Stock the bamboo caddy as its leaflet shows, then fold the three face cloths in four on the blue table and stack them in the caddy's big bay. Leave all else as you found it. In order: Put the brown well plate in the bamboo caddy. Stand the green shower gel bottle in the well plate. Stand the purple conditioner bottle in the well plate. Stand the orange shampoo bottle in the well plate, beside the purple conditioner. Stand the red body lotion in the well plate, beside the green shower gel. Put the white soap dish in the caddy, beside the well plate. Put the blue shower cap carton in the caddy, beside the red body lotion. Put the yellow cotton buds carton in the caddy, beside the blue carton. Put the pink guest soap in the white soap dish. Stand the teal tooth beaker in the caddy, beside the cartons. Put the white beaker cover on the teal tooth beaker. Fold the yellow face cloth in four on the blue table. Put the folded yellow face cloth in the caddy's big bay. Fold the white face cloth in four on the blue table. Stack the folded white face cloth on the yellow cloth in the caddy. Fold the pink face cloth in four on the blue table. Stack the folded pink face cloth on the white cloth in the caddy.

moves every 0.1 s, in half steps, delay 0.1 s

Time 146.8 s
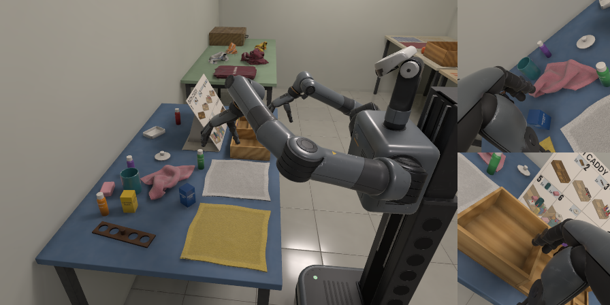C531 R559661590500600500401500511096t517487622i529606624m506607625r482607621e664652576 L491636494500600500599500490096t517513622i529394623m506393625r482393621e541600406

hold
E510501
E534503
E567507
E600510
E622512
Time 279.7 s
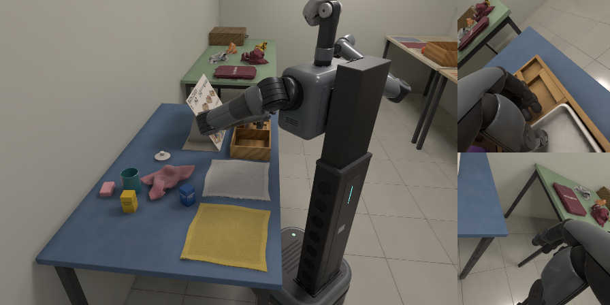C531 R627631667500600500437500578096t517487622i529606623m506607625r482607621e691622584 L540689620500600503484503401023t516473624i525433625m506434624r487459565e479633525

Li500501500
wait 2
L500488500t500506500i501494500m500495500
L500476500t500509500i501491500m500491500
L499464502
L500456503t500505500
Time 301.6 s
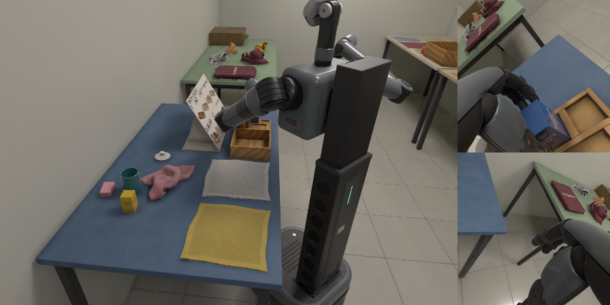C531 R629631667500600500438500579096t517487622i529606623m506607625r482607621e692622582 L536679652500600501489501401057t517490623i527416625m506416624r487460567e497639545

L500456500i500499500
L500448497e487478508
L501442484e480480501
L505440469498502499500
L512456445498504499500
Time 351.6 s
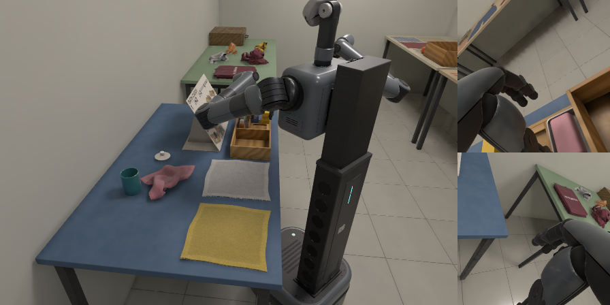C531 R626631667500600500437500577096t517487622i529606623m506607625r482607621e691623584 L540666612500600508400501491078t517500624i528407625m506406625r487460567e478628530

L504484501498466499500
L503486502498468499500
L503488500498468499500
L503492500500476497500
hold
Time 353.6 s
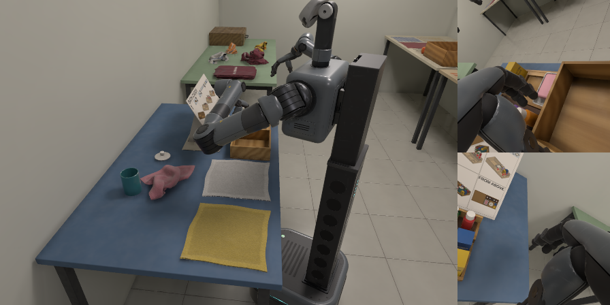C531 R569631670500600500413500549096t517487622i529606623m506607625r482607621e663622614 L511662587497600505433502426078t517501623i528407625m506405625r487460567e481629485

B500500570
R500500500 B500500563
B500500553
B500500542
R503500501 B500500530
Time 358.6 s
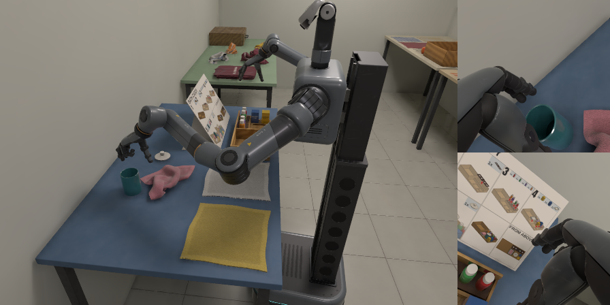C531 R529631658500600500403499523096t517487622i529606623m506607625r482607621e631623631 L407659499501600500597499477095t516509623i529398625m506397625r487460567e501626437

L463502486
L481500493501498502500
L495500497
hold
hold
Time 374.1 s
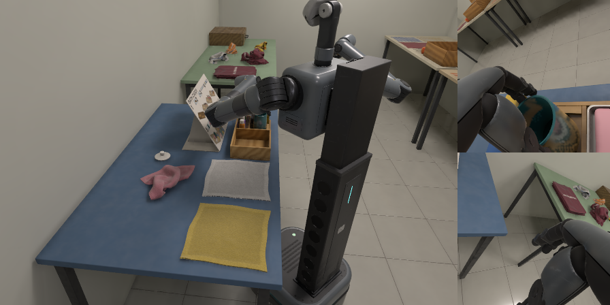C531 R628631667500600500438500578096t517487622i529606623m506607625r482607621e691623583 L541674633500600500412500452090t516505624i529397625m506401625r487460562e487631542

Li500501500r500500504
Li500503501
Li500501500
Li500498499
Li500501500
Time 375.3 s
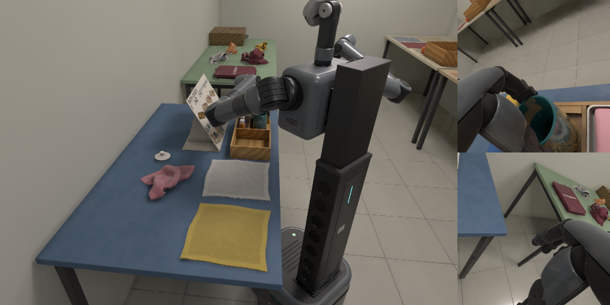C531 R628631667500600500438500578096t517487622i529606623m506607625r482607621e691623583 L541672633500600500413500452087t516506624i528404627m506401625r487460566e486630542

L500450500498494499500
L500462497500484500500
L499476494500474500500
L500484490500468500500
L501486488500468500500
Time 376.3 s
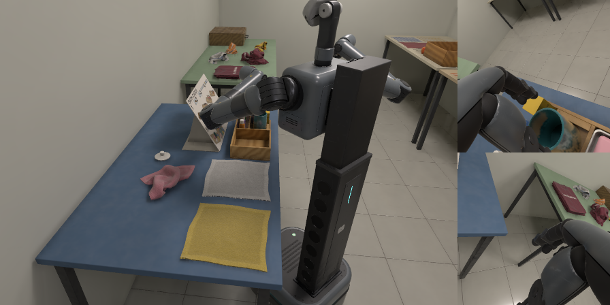C531 R628631667500600500438500578096t517487622i529606623m506607625r482607621e691623583 L542659628501600500442500418087t516506624i528404627m506401625r487460566e482632534

L502496470500468500500e495510477
L503496468500470500500
L503496468499472502500
L502498470499474502500
L503500472500476500500
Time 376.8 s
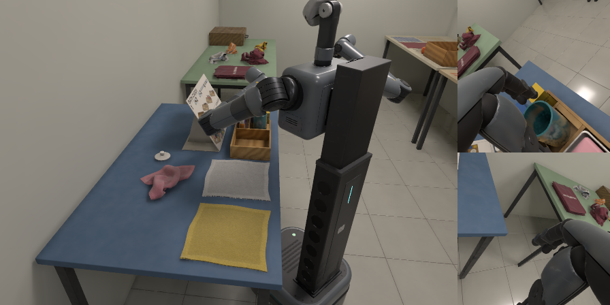C531 R628631667500600500438500578096t517487622i529606623m506607625r482607621e691622583 L543657620500600500468500405087t516506624i528404627m506401625r487460566e481636528

L503500475500482500500
L502500480499486502500
hold
L500500497500498500500
L500500500
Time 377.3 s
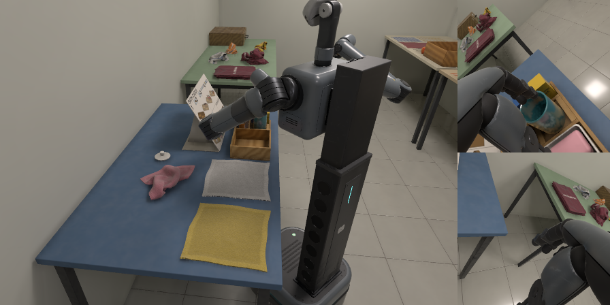C531 R628631667500600500438500578096t517487622i529606623m506607625r482607621e691622583 L543657615500600501481501402087t516506624i528404627m506401625r487460566e482638525

hold
hold
B500500506
B500500518
B500500533
R496500499 L497500498 B500500545
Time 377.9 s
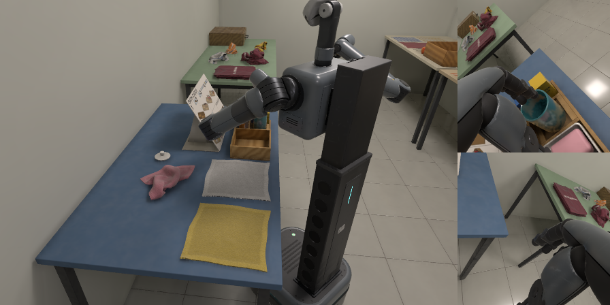C531 R625631668500600500436499577096t517487622i529606623m506607625r482607621e690623585 L541657614500600501483500402087t516506624i528404626m506401625r487460566e482638523

B500500555
R496498499 B500500564
L499500499 B500500570
B500500574
B500500576
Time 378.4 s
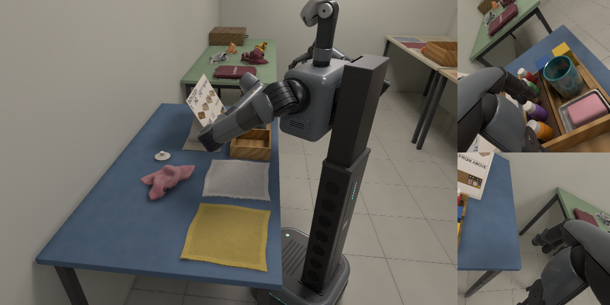C531 R592631671500600500421500562096t517487622i529606623m506607625r482607621e674622605 L522657601500600500504500400087t516506624i528404626m506401625r487460566e483638500

B500500577
R499500498 B500500575
B500500570
B500500563
B500500553
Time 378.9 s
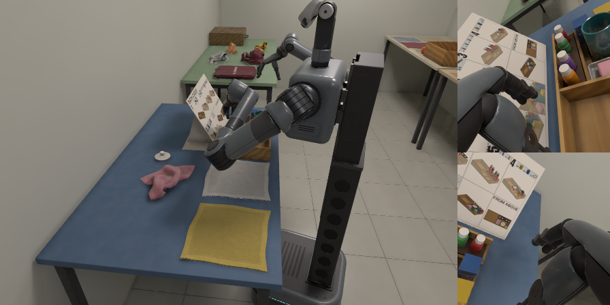C531 R550631665500600500407500538096t517487622i529606623m506607625r482607621e647622624 L502657578500600501531501405087t516506624i528404626m506401625r487460566e493638470

R503500501 B500500543
L501498502 B500500531
Li500496498 B500500518
R503500501
R503500503 L503500503
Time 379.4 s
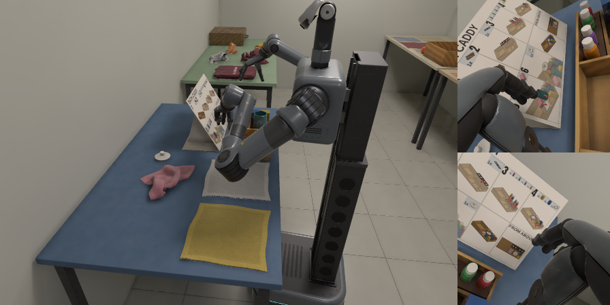C531 R529631657500600500403500523096t517487622i529606623m506607625r482607621e631622631 L494657564500600501545501411087t516506624i528404626m506401625r487460566e501638456

hold
L500500500
hold
hold
hold
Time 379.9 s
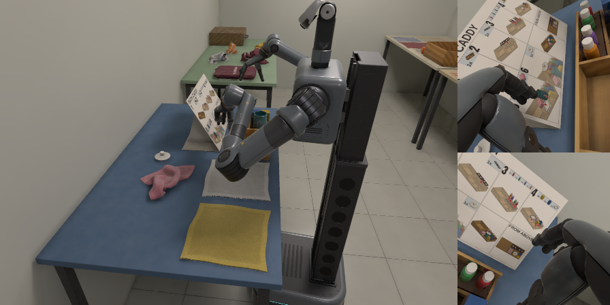C531 R529631658500600500403500524096t517487622i529606623m506607625r482607621e631622631 L495657565500600500545501411087t516506624i528404626m506401625r487460566e501638457

L491500484500496500500i501495499
L481502464500492500500t500494500i500500498m500506500
L472504448500488500500t500489500i500506499m500511500
L463504440500484500500t500490500i499507499m500511500
L452506437500480500500t500491499i499509499m500512499
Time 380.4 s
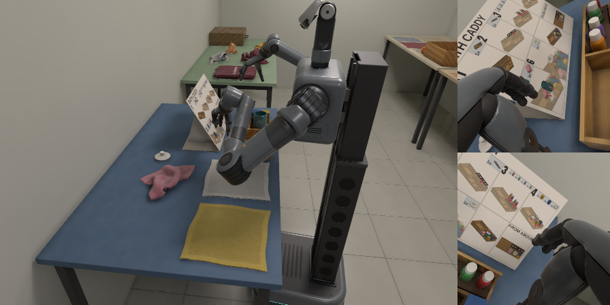C531 R529631658500600500403500524096t517487622i529606623m506607625r482607621e631623631 L491658558500600501550501413077t517500624i528406626m506406625r487460566e503638450

L440508441500478500500t500490500i499509500m500512500
L430510456500478500500t500490500i499510500m500511500
L422512475500478500500t500491500i499510500m500505500
L415514494498482501500t500498500i500504500m500503500
L412512506498486501500t500498500i500504500m500501500
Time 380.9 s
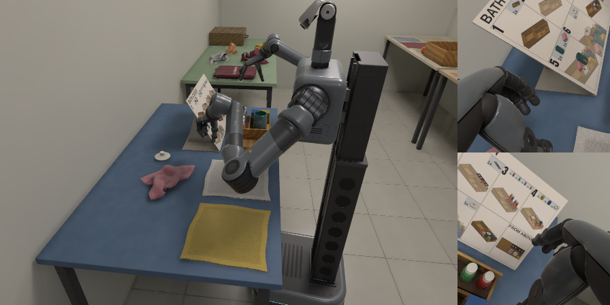C531 R529631658499600500403499524096t517487622i529606623m506607625r482607621e631623631 L474660545500600501566501425047t517485624i527421625m506423625r487460566e507637440

L413514509500490500500m500502500
L413516509500490500500t501493499i500505499m500504499r500500499
L413516509501490502500t500499500i500501500m500501500r500500501
L416518511501492502500i500499500m500499500
L417522515501494502500r500500501e479486535
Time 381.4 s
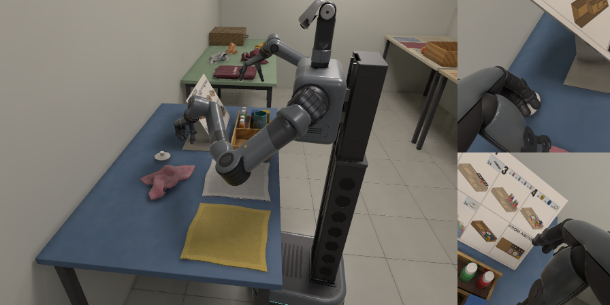C531 R529631658500600500403499524096t517487622i529606623m506607625r482607621e631623631 L448665547500600500574500433039t517481624i526425625m506426624r487460566e500634450

L419526522501494502500t500501500
L424530531501494502500m500499500
L432532539502496501500
L442528542501496502500
L451526540501496502500
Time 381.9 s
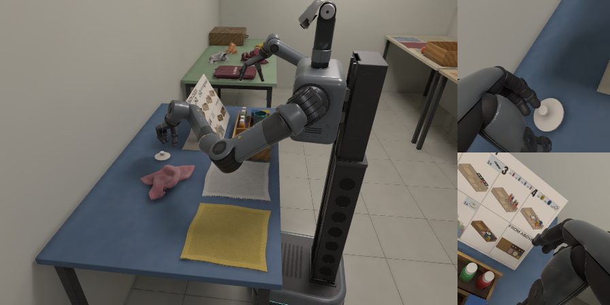C531 R529631658500600500403500524096t517487622i529606623m506607625r482607621e631622631 L429672553501600500577500436042t517483624i526424625m506424624r487460567e496632462

L464522534
L474518525501498502500
L486510515
hold
hold
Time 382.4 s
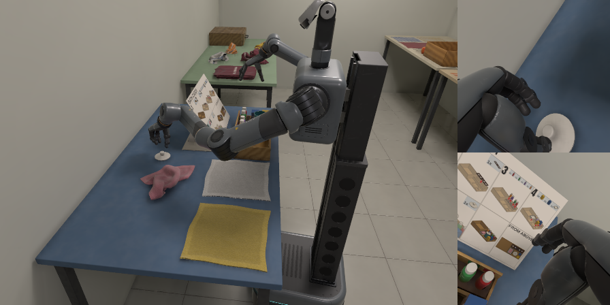C531 R529631658500600500403500524096t517487622i529606623m506607625r482607621e631622631 L419677561500600500579500438042t517483624i526424625m506424624r487460567e494629475

hold
L499514496t500499500i500501500m500501500
L498526494
L499534496
L499534498
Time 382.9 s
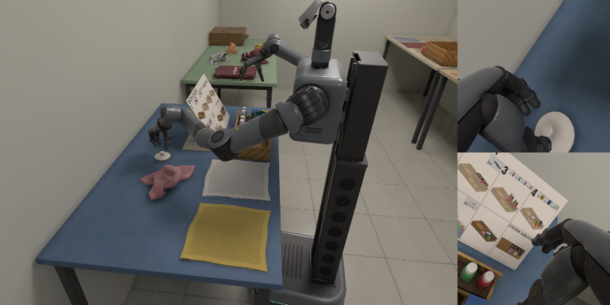C531 R529631658500600500403500524096t517487622i529606623m506607625r482607621e631622631 L419680561500600500579500438041t517482624i526425625m506425624r487460567e495630475

L499532498
L499528498
L500524500
L500518500
hold
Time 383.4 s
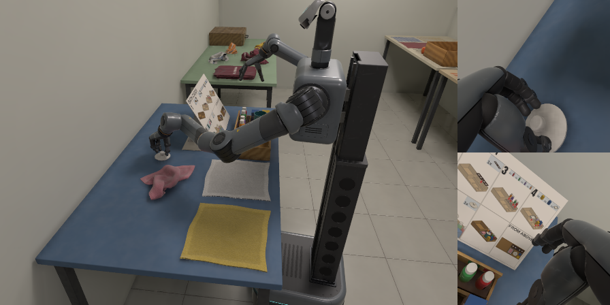C531 R529631658500600500403500524096t517487622i529606623m506607625r482607621e631622631 L419688560500600500579500438040t517482624i526425625m506425624r487460567e496633477

L500502500
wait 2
Lt500497500i500503500m500502500
Lt500495500i499506500m500505500
Lt500495500
Lt500495500i499506500m500505500
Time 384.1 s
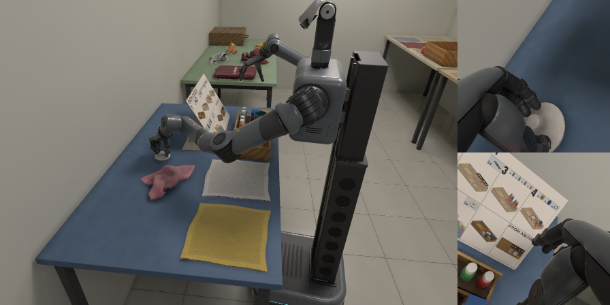C531 R529631658500600500403500524096t517487622i529606623m506607625r482607621e631622631 L419689560500600500579500438036t517479624i526428625m506427624r487460567e497633477

Lt500496500i499506500m500505500
Lt500495500i499506500m500505500
Lt500495500i499506500m500505500
Lt500495500i499506500m500505500
Lt500495500i499506500m500505500
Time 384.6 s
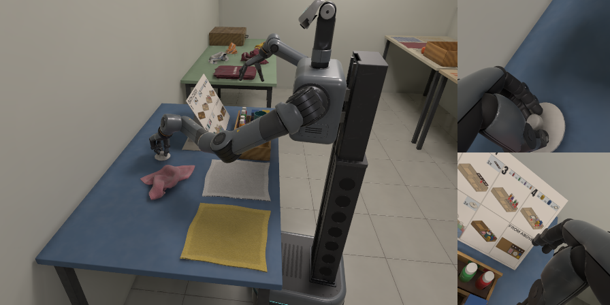C531 R529631658500600500403500524096t517487622i529606623m506607625r482607621e631622631 L419689560500600500579500438020t517472624i525437625m506435624r487460567e497633477

Lt500499500i500502500m500505500
Lt500496499i500503499m500501500
Lt501491497i500505498m500502498r500500498
Lt501486496i499507498m500504498r500500497
Lr500500497
Li499507498m500505498r500500497
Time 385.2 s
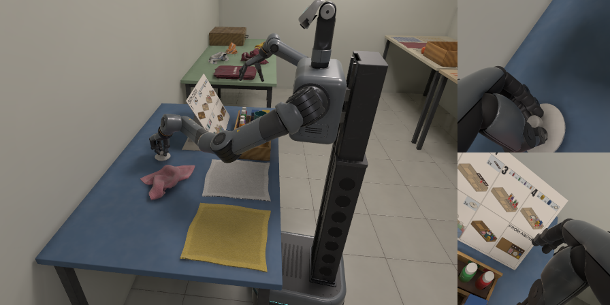C531 R529631658500600500403500524096t517487622i529606623m506607625r482607621e631622631 L419689560500600500579500438014t517470623i525440625m506438624r487460565e497633477

Lr500500497
Lt502487497r500500497
Lr500500497
Lt502487496i499508497r500500497
Lm500506498
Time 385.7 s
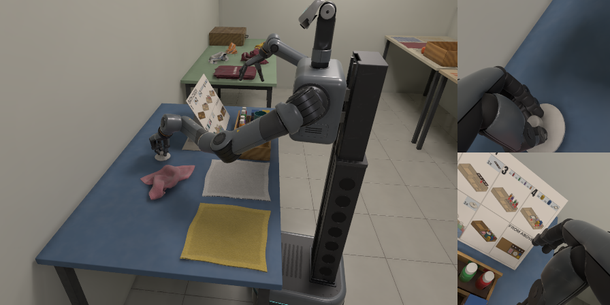C531 R529631658500600500403500524096t517487622i529606623m506607625r482607621e631622631 L419689560500600500579500438013t517469624i525441625m506438624r487460560e497633477

Lt502486496r500499498
hold
hold
Lr500499499
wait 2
L504480499
L505460496
L512444492e489486470
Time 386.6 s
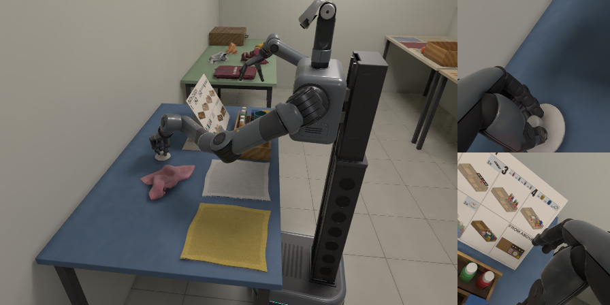C531 R529631658500600500403500524096t517487622i529606623m506607625r482607621e631622631 L419688560500600500579500438013t517469624i525441625m506439625r487458557e496633476

L523436487500502500500
L536436475500504500500
L550442464
L561450459499504498500
L567456459499506498500
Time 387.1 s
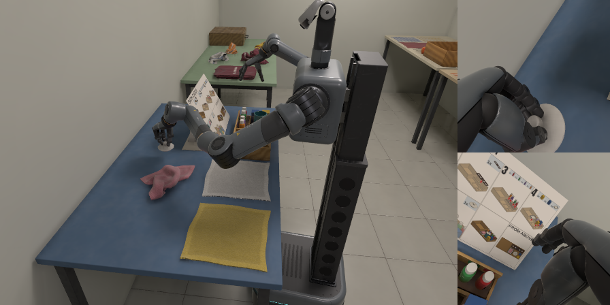C531 R529631658500600500403500524096t517487622i529606623m506607625r482607621e631623631 L427672555499600501578501437013t517469624i525441625m506439625r487458557e495631464

L576464467499506498500
L580470474499506498500
L583474484499506498500
L586478487498508499500
L589482490498510499500e515502466
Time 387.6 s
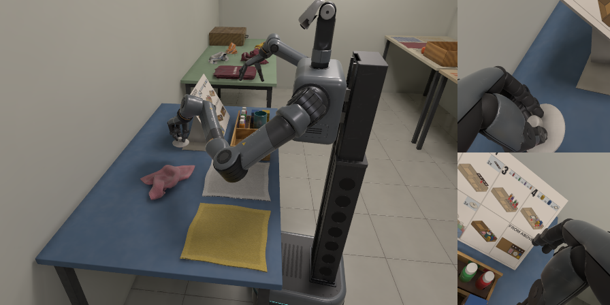C531 R529631658500600500403500524096t517487622i529606623m506607625r482607621e631623631 L447662547499600501574501433013t517469624i525441625m506439625r487458557e500634449

L589486490499510498500e516502468
L589488490499510498500
L588488493499510498500
L587488503499516498500
L583488519499522498500
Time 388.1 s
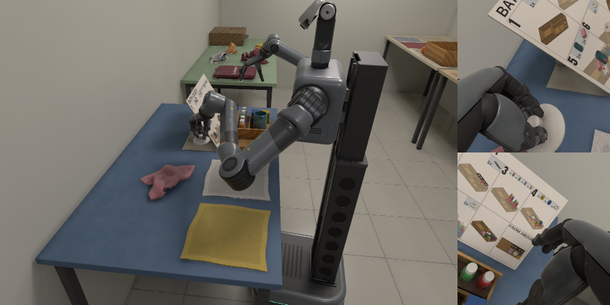C531 R529631658500600500403500524096t517487622i529606623m506607625r482607621e631623631 L473657545499600501567501426013t517469624i525441625m506439625r487458557e506636440

L575490540500524500500
L563492556500524500500
L549494560499520498500
L539496555499516498500
L530496545500512500500
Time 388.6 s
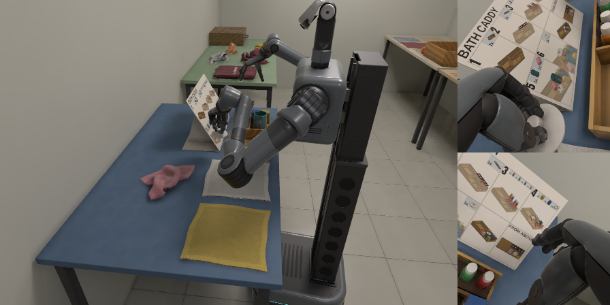C531 R529631658500600500403500524096t517487622i529606623m506607625r482607621e631623631 L490655556500600501552501414013t517469624i525441625m506439625r487458557e503637449

L521496535500510500500
L512498519
hold
L500500500
hold
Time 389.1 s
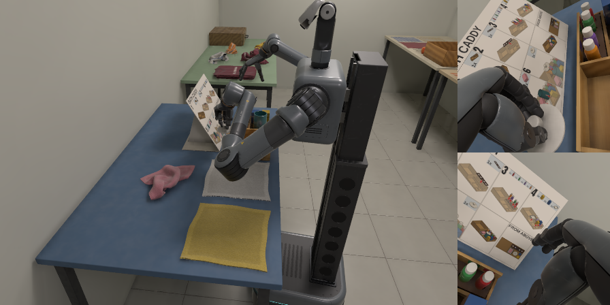C531 R529631658500600500403500524096t517487622i529606623m506607625r482607621e631623631 L495655563500600500545500411013t517469624i525441625m506439625r487458557e501637456

B500500499
B500500493
B500500482
B500500468
R503500501 L503498501 B500500455
R505500502 L503498503 B500500445
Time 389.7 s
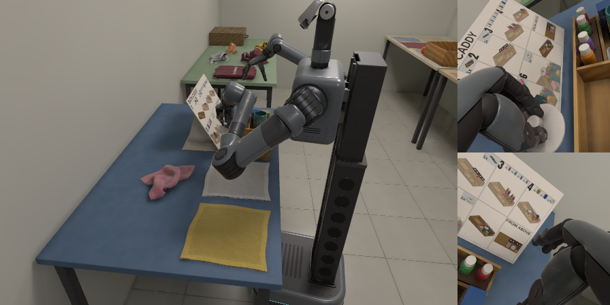C531 R538631662500600500405500530096t517487622i529606623m506607625r482607621e640623627 L497655570500600501540500408013t517469624i525441625m506439625r487458557e496637464

B500500437
B500500431
R502500499 L500500500 B500500426
Lm500507497r500499499 B500500423
B500500423
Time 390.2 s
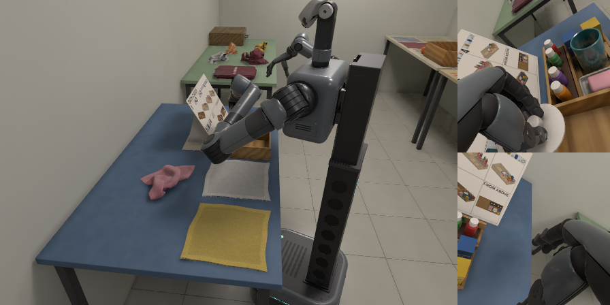C531 R572631670500600500413500550096t517487622i529606623m506607625r482607621e661623615 L511655589500600500518500402013t517469624i525441625m506439625r487458557e487637485

B500500425
B500500430
B500500437
B500500446
B500500456
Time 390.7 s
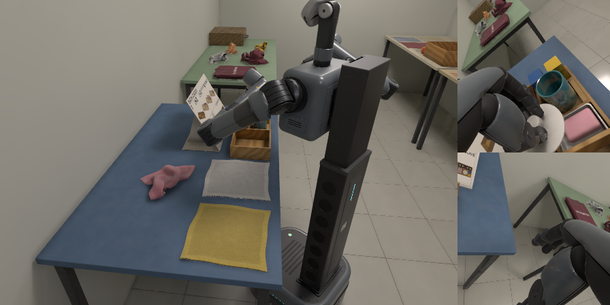C531 R616631669500600500432499573096t517487622i529606623m506607625r482607621e687623589 L535655610500600500489500401013t517469624i525441625m506439624r486457556e481637519

R497498500 B500500467
L498500499 B500500480
R496500499
R496500499 L497500498
hold
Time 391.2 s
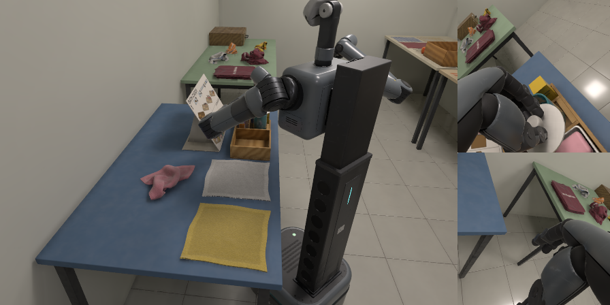C531 R629631667500600500438499579096t517487622i529606623m506607625r482607621e692623582 L543655614500600500481500402013t517469624i525441625m506439624r486457556e482637526

hold
hold
L502500501
L500500510500506500500
L499498519500514500500
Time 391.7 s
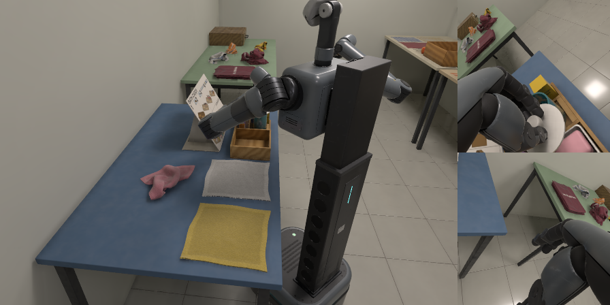C531 R628631667500600500438500579096t517487622i529606623m506607625r482607621e692623583 L543655614500600500481500402013t517469624i525441625m506439624r486457556e481637526

L500498524500520500500
L501500530500524500500
L501502533500528500500
L500502534501530498500
L499502533501530498500
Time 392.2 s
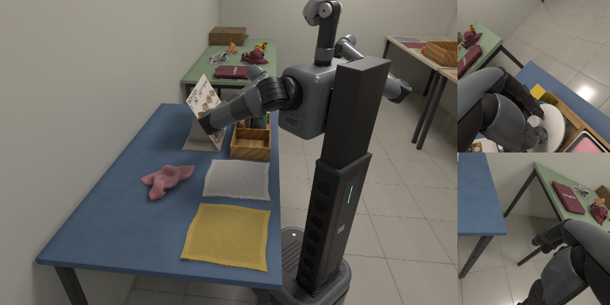C531 R628631667500600501438500579096t517487622i529606623m506607625r482607621e692623583 L543655621500600500462500407013t517469624i525441625m506439624r486457556e481634531

L498504530500530500500
L498504528502530501500
L499506526503530500500
L499514522501528498500
L497520518500524500500
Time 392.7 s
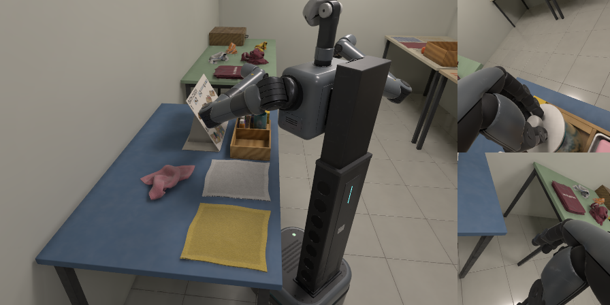C531 R628631667500600500438500579096t517487622i529606623m506607625r482607621e692623583 L543656629500600501437500422013t517469624i525441625m506439624r486457556e482629537

L498522513500518500500
L497520508500512500500
L499512502500506500500
L500504500
hold
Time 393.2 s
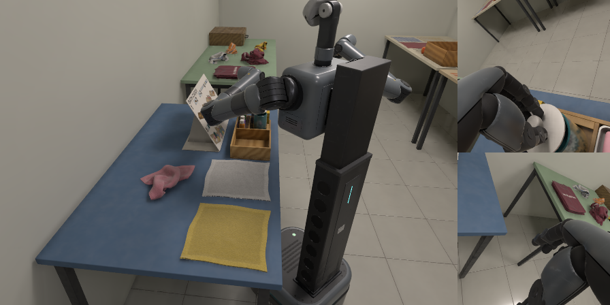C531 R628631667500600500438500579096t517487622i529606623m506607625r482607621e692623583 L542661633500600500426500433013t517469624i525441625m506439624r486457556e483629540

hold
L501506498t501487497
L501510498497500500500
L501514498
L500514500
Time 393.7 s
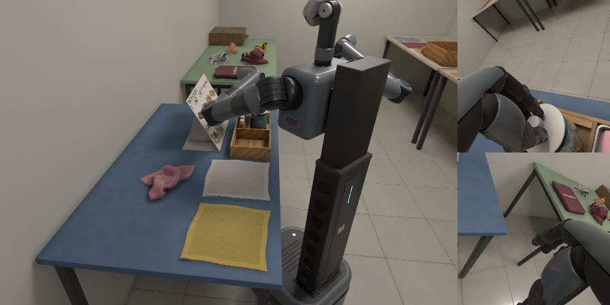C531 R628631667500600500438500579096t517487622i529606623m506607625r482607621e692623583 L542663632500600499426499433013t517470624i525441625m506439624r486457556e484629540

L500512500
L500510500
hold
hold
hold
